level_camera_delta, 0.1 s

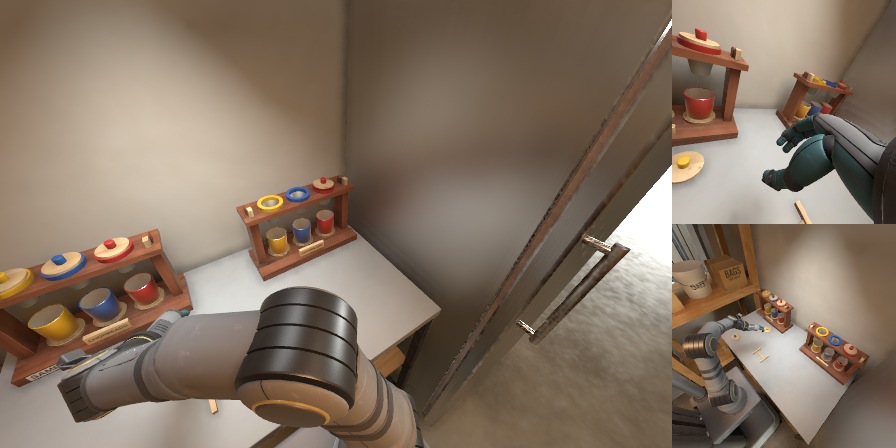R -348 517 280, -36 90 23, 30 -13 95, 36, tips 13 15 104, 20 64 105, 5 63 106. Base. Camera 710, 0 62 78, 100 0 0

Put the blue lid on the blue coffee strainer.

R466525439503489498501t501499500i500500500 B500500500
